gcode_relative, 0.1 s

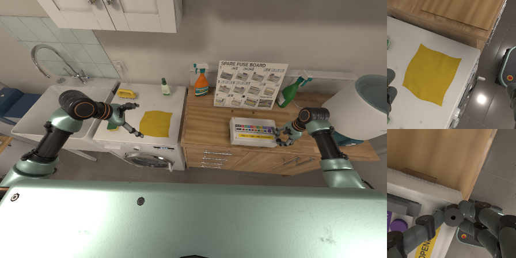R 433 -472 97, 0 1 -100, -95 -32 -1, 14, tips 0 -16 145, 12 16 146, -12 15 146. L 438 269 257, 35 -32 -88, -92 -32 -25, 126, tips 0 75 145, 12 -74 147, -12 -74 147. Base. Camera 119 1 760, 49 1 -87, 3 -100 0

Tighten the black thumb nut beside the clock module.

T1 G91 G1 X0.1 Y-0.3 Z-0.1 A0.0 B0.0 C-0.4 S0.2
T1 M100 (thumb) 0.0 -1.1 0.0
T1 M100 (middle) 0.0 1.6 0.2
